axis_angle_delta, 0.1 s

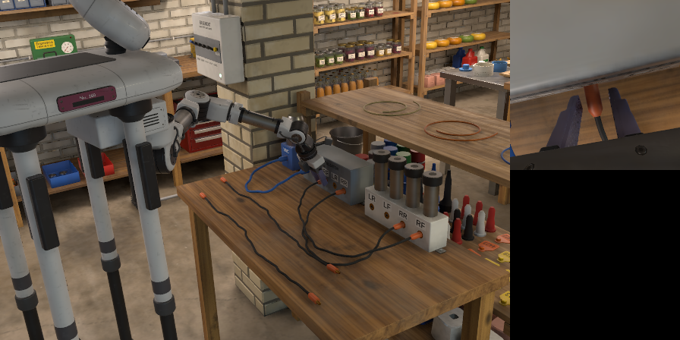R 871 -49 53, 40 -8 -91, -24 -97 -2, 33. Base. Camera -483 -1316 858, 59 71 -38, 75 -66 -6

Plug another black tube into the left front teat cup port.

position: -0.3 0.1 0.5
base: 0.0 0.0 0.0
